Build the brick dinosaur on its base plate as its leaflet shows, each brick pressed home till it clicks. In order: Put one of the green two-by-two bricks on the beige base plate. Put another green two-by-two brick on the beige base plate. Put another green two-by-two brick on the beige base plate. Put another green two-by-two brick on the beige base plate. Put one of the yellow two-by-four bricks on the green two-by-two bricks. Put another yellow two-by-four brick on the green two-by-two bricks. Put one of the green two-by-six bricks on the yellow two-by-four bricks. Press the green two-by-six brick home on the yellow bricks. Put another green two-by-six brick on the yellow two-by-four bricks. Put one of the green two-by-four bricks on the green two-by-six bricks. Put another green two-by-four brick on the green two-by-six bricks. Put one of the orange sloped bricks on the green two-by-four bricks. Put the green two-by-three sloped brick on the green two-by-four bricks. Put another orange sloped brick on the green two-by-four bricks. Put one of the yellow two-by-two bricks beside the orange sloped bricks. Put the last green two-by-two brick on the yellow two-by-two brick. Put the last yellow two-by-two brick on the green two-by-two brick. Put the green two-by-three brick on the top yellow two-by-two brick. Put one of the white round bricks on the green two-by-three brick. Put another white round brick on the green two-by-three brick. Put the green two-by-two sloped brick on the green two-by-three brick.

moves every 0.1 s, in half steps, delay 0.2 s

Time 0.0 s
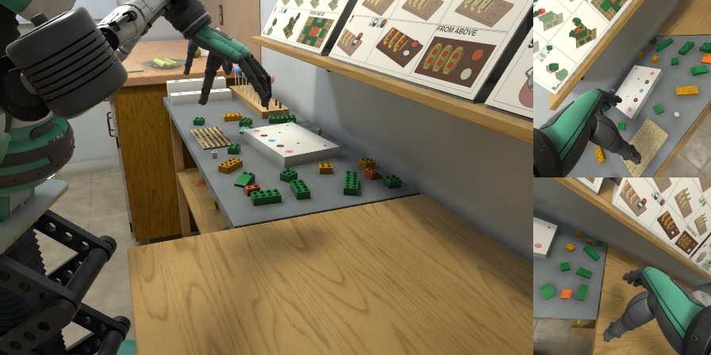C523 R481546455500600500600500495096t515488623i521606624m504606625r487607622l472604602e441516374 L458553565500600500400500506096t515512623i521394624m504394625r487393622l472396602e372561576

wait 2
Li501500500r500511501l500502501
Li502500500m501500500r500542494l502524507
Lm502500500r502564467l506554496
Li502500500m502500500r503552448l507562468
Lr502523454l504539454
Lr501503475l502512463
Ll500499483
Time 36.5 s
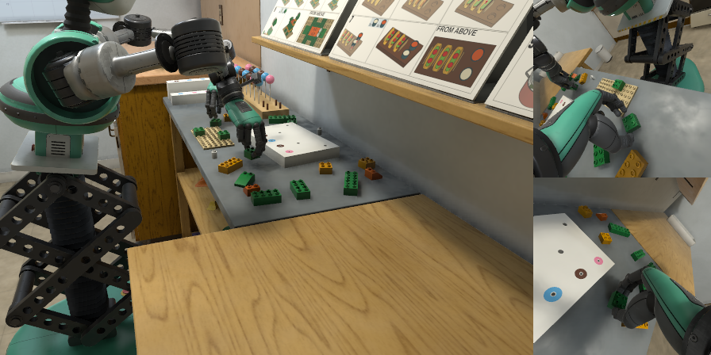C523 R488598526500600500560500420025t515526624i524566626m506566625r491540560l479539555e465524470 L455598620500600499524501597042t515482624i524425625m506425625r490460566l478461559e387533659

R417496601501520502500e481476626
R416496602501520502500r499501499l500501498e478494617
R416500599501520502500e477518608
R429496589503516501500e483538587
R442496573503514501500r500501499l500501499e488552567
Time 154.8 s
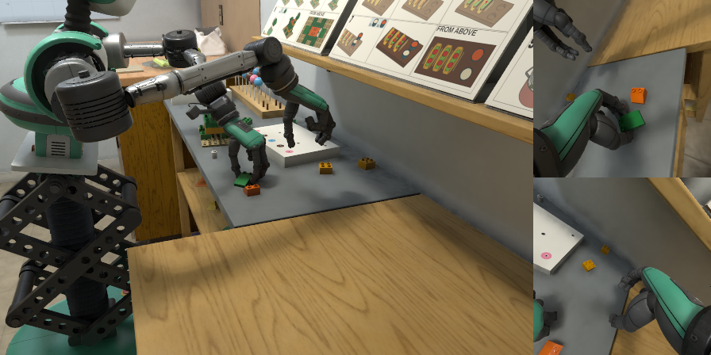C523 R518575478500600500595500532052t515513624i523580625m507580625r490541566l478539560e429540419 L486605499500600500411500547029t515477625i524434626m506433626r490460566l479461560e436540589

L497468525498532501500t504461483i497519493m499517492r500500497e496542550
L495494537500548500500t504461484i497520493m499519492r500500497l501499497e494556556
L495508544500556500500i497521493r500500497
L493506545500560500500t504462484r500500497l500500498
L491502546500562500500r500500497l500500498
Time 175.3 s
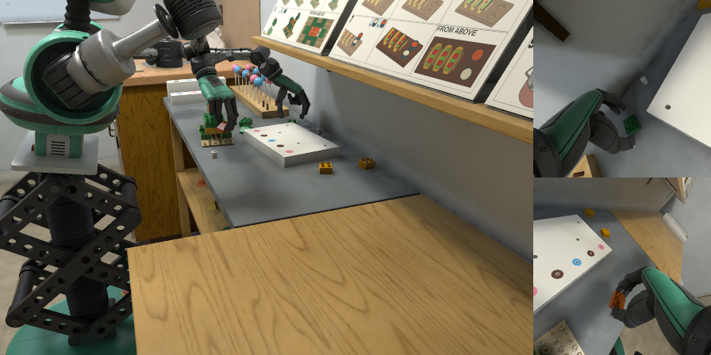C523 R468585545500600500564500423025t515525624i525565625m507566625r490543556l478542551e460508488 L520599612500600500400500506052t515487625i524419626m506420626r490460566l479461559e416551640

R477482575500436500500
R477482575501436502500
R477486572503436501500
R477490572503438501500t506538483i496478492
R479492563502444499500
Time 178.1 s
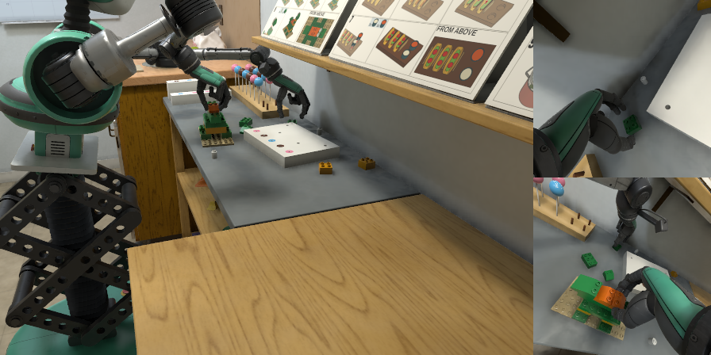C523 R458582583499600508599499515025t516525624i524565626m507566625r490543556l478542551e459509498 L520599612500600500400500506052t515487625i524419626m506420626r490460566l479461559e416551640

R499510498
R499512498i496478491m498484493
R499514498
R501520497
R501526497
R500528496t504539484i498480493m500483493
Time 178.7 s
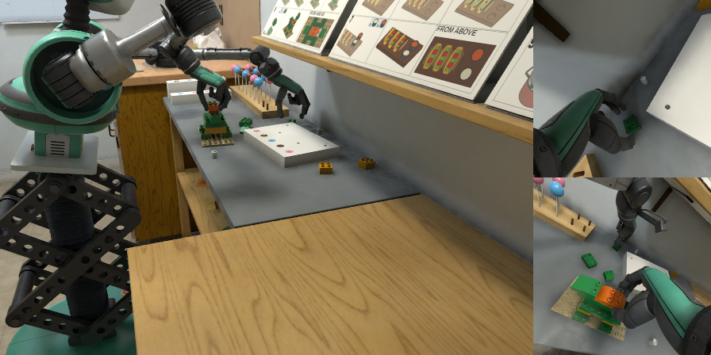C523 R458582583500600508599499515025t516525624i523565625m506565624r490543556l478542551e459509498 L520599612500600500400500506052t515487625i524419626m506420626r490460566l479461559e416551640

R500532496
hold
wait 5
R499520498t501521494i498490497m500491497
R499510498t501500500i500499500m500499500
R499506498t500499500i500501500m500501500
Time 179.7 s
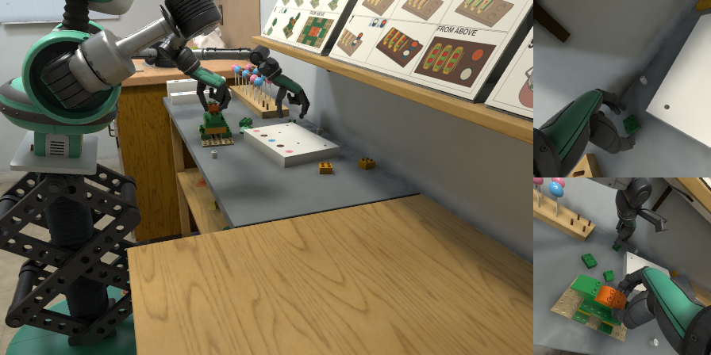C523 R458583583500600509599498515025t516525624i524564625m506565624r490543556l478542551e460509498 L520599612500600500400500506052t515487625i524419626m506420626r490460566l479461559e416551640

R499500498t500499500i500501500m500501500
R497498499496498500500t500499500i500502500m500502500
R497498502492496498500t500498500i500502500m500502500
R495500503489496498500t499494500i500509500m500509501r500500503l500499503
R498502504489496498500t499496500i500507500r500499504
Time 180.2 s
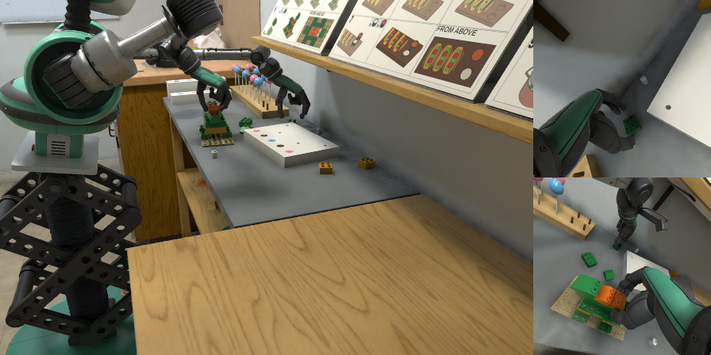C523 R458583583499600507599500515030t516521624i524567626m506567624r490543556l478542551e460509499 L520599612500600500400500506052t515487625i524419626m506420626r490460566l479461559e416551640

Rt499498500m500505501r500498507l501498506
Rt500501500l501499504
Rr500501503l500500503
Rr500500502l500500502
Rt500503500i500496500m500498500r500499503l501499503
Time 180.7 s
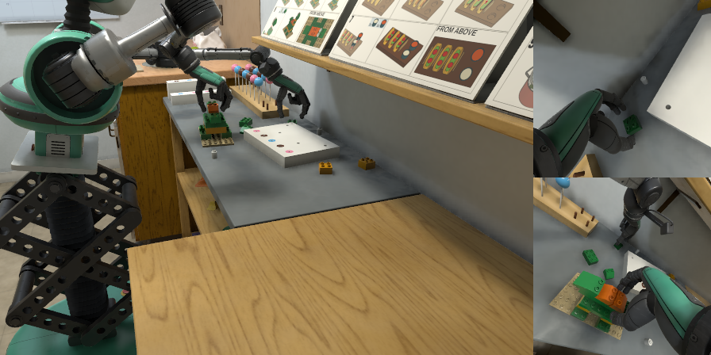C523 R458583583500600500598500518042t515518624i524574626m506575625r490541562l478540556e459509502 L520599612500600500400500506052t515487625i524419626m506420626r490460566l479461559e416551640

Rt500505500i500494500m500495500
hold
Rt500504500i500494500m500495500
Rt500504500i500494500m500495500
Rt500504500i500494500m500495500
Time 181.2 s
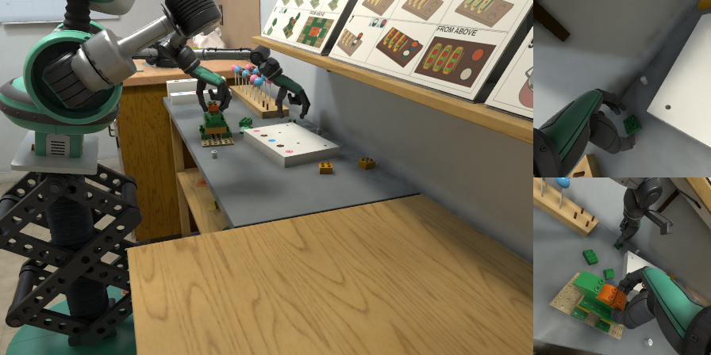C523 R458583583500600500598500518032t515523624i524569626m506570625r490540566l479539560e459509502 L520599612500600500400500506052t515487625i524419626m506420626r490460566l479461559e416551640

Rt500499500i500500499m500495500
Rt501514497i498492498m500495498r500500499l500500499
Rt503529491i497485495m499489495r500500497l500500497
Rt504541483i497480493m499484492
Rt504539484r500500497l501500497
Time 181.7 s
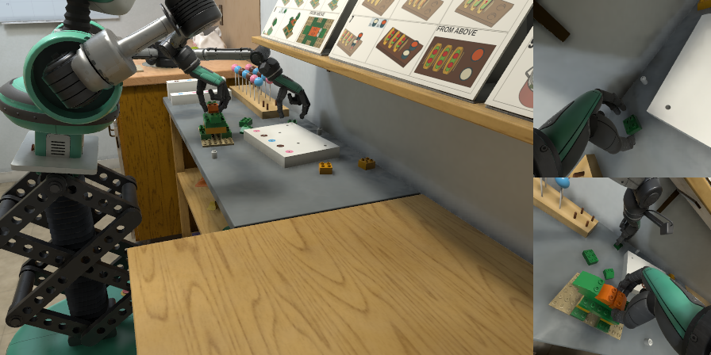C523 R458583583500600500598500518027t515523624i524565625m507566625r490540566l479539559e459509502 L520599612500600500400500506052t515487625i524419626m506420626r490460566l479461559e416551640

Ri498478492m499482492r500500497l501501497
hold
Rr500500497l500501498
Rr500500497l500500498
R498502501
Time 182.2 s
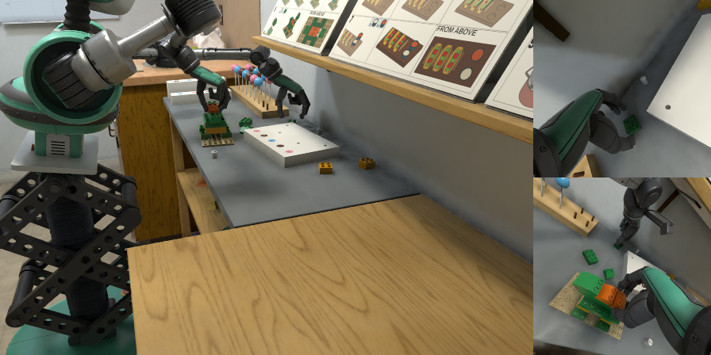C523 R458583583500600500598500518025t515525624i525565625m506566625r490540561l479540555e459509502 L520599612500600500400500506052t515487625i524419626m506420626r490460566l479461559e416551640

R498506501t505539483r500501498l500501498
R498510501
R499516498
R499522498r500501499l500501499
R500524500
